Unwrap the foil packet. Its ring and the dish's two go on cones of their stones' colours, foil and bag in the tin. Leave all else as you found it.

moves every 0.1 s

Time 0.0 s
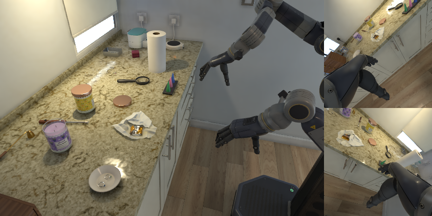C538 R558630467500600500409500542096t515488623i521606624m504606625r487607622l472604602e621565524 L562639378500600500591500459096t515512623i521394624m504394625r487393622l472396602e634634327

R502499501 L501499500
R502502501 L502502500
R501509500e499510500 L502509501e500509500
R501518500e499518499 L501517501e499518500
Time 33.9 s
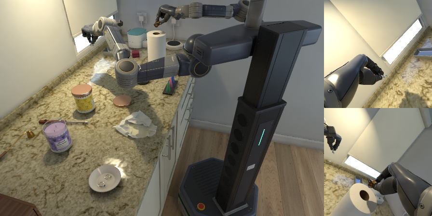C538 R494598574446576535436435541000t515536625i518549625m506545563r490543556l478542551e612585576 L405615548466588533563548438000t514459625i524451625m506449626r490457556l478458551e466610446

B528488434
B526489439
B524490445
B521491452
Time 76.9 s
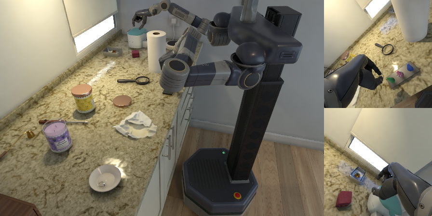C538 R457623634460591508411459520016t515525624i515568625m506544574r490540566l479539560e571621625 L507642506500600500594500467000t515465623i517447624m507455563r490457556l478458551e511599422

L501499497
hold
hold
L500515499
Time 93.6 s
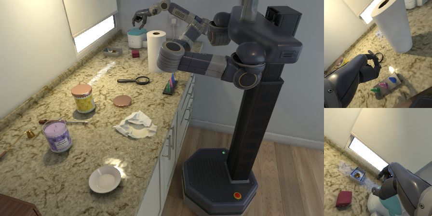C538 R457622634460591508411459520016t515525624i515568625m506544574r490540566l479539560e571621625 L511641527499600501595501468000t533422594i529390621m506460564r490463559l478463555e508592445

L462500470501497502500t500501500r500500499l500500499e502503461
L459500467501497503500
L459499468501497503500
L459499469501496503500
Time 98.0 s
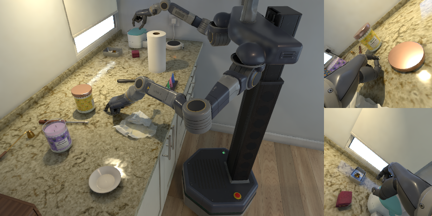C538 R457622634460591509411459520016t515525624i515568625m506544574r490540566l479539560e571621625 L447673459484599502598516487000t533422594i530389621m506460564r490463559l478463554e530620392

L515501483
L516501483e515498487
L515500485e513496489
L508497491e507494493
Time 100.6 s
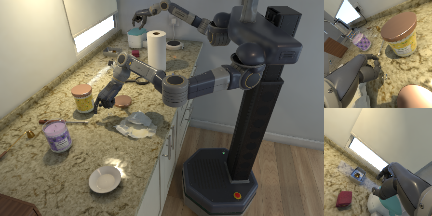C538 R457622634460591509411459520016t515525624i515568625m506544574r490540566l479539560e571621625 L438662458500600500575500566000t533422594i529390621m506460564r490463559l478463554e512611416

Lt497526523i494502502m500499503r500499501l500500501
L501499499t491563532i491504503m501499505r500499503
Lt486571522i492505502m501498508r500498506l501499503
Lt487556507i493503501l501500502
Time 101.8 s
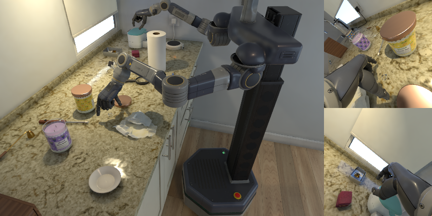C538 R457622634460591509411459520016t515525624i515568625m506544574r490540566l479539560e571621625 L438663458500600501575500566068t515511623i515398624m506457574r490460566l478461560e512611416

L501510498t500486501i500517497
L501509498t500486499i500514492
L502509498t500488493i501513484e500501500
L502509498500500500500t500487485i501511487
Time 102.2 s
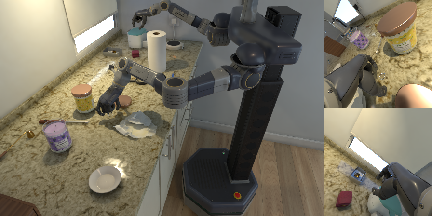C538 R457623634460591509411459520016t515525624i515568625m506544574r490540566l479539560e571622625 L438667457500600500575500566038t516492620i516421612m506457574r490460566l478461560e512613416

L501509498t500490485i501510492
L501510498t501489489i501507498
L501512498t501490495
L501513498t500499499i500502499
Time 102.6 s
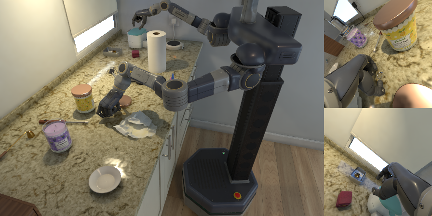C538 R457622634460591509411459520016t515525624i515568625m506544574r490540566l479539560e571622625 L438672457500600500575500566022t516480607i517429608m506457574r490460566l478461560e513615416

L501509499t500499500i500501500
Lt500498500
hold
Lt500499500i500502500
Lt501497499i501506499m500500498r500500498l500499498
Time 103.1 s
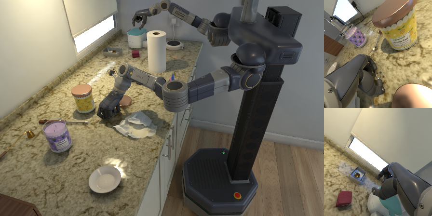C538 R457622634460591509411459520016t515525624i515568625m506544574r490540566l479539560e571622625 L438673457499600500575500566019t516478606i517430607m506457574r490460566l478461560e513616416

L502501499t500494498i501508498m500500497r500500497l501500497
L502499499t501495499m500500497r500500497l501499497
Lt501496500i501504500m500500497r500500497l501499497
Lm500500497r500500497
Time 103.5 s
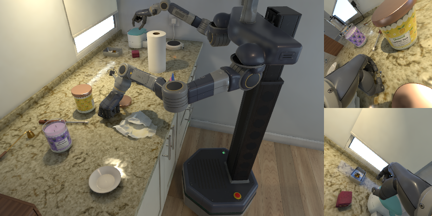C538 R457623634460591509411459520016t515525624i515568625m506544574r490540566l479539560e571622625 L438674457500600500575500566010t517472605i518438606m506457571r490460562l479460556e513617416

Lt500498500i500502500m500500497r500500497l500500498
Lt500497501i500503502m500500505r500500505l500501504
Lt500496501
Lt500499500i500500501m500499504r500500504
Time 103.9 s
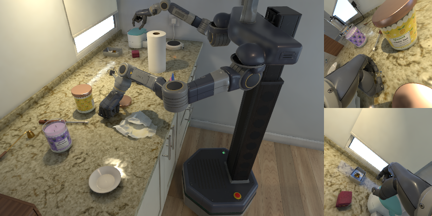C538 R457622634460591509411459520016t515525624i515568625m506544574r490540566l479539560e571622625 L438673457500600500575500566007t517470607i518439608m506457573r490460565l479461558e513616416

Lt500497498i500502498m500499498r500499498l500500499
Lm500500497r500500497l501500497
Lt501496498i501505498m500500497r500500497
Lm500500497r500500497l501500497
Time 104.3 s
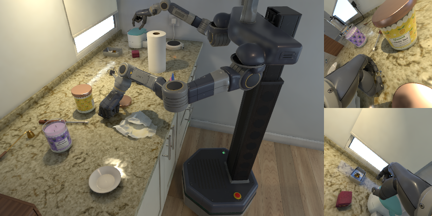C538 R457622634460591509411459520016t515525624i515568625m506544574r490540566l479539560e571622625 L438673457500600500575500566007t517469606i518438607m507457571r490460563l479461557e513616416

Lm500500497
Lm500500497r500500497l500500498
hold
Lm500500497r499499498l500499498
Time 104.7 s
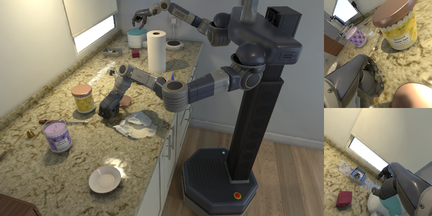C538 R457622634460591509411459520016t515525624i515568625m506544574r490540566l479539560e571622625 L438673457500600500575500566007t518469607i518438608m507456567r491460559l479461554e513616416

hold
hold
L501500499m500499499r500499499l500499499
L501498499
L501495499
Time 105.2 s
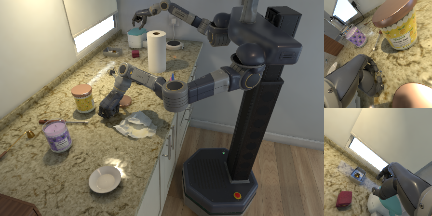C538 R457622634460591509411459520016t515525624i515568625m506544574r490540566l479539560e571622625 L438673457500600500575500566007t518469606i518438608m507456564r490458558l478459552e513616416

L501488500
L501471500500501500500
L502456500500502500500e499477499
L506451503500503500500e500472500
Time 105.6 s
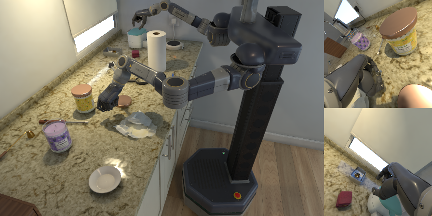C538 R457622634460591509411459520016t515525624i515568625m506544574r490540566l479539560e571621625 L438661457500600500576500565007t518469606i518438608m507455564r490458558l478459552e513610415

L511454509500505500500t499497499r500499500
L520468517500510499500
L527481524500515500500
L533492529500517500500
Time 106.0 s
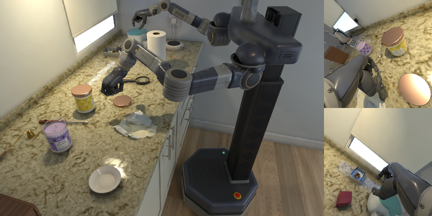C538 R457622634460591509411459520016t515525624i515568625m506544574r490540566l479539560e571621625 L445647463500600500583500555007t517469607i518439608m507455564r490458558l478459552e514603413

L537498532500517500500e501498498
L538500534500517500500e500498500
L538500534500517499500e499498502
L538500534500517499500
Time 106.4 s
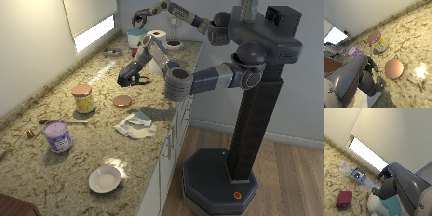C538 R457622634460591509411459520016t515525624i515568625m506544574r490540566l479539560e571621625 L462646480500600500596500528007t517469607i518439608m507455564r490457558l478459552e514602413

L538499534500517500500
L539500534501517499500
L538500534501517499500e495499512
L538500534500518500500
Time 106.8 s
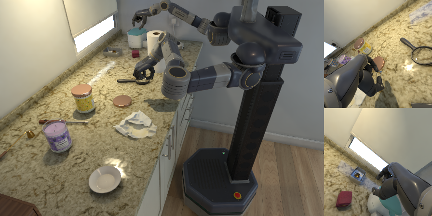C538 R457622634460591509411459520016t515525624i515568625m506544574r490540566l479539560e571621625 L479646496500600500600500502007t517469607i518439608m507455564r490457558l478459552e512602418

L538499534500518500500
L538499534500517499500
L538500533500517499500e493500522
L539500533501517500500e494499524
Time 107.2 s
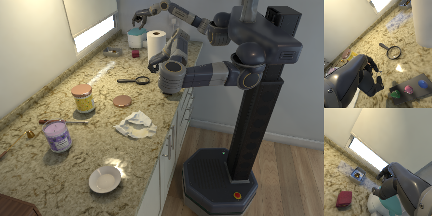C538 R457622634460591509411459520016t515525624i515568625m506544574r490540566l479539560e571621625 L496646512500600499597500475007t517469607i518439608m507455564r490457558l478459552e509602428

L538500534501517500500e495499527
L538500534500517500500e496499531
L535499531500516500500e497500529
L522499518501510499500
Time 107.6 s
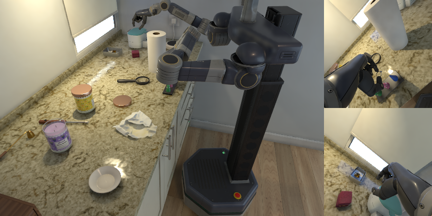C538 R457622634460591508411459520016t515525624i515568625m506544574r490540566l479539560e571621625 L512646527499600499587500451007t517469607i518439608m507455564r490457558l478459552e507602441

L508499505
hold
L500500498500500500500
hold
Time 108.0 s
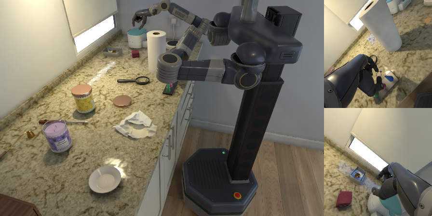C538 R457622634460591509411459520016t515525624i515568625m506544574r490540566l479539560e571621625 L514646529500600500586500448007t517469607i518439608m507455564r490457558l478459552e507602442

L501502499
L500515499
L499529499
L500528499e499514499
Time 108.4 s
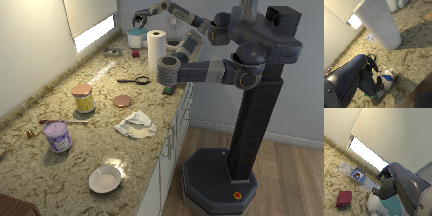C538 R457622634460591509411459520016t515525624i515568625m506544574r490540566l479539560e571621625 L513651529500600500586499448007t517469607i518439608m507455564r490457558l478459552e506606442

L501520499501500501500e500507500
L501516499
L501515499
L501508498
